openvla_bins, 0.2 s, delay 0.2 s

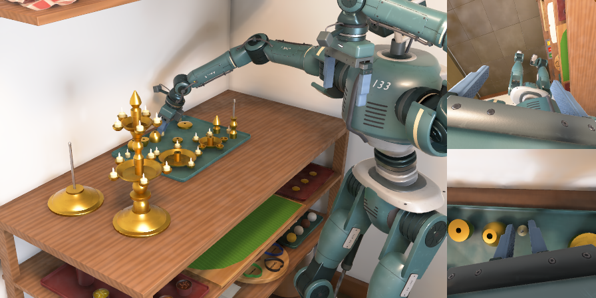R -231 -70 2129, -41 74 53, 32 -42 85, 25. L 269 -129 1279, -2 89 45, -44 -41 80, 110. Base. Camera 921, 2 -89 -45

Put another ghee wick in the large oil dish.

128 124 126 128 128 128 35 128 128 128 128 128 128 255 128 128 128
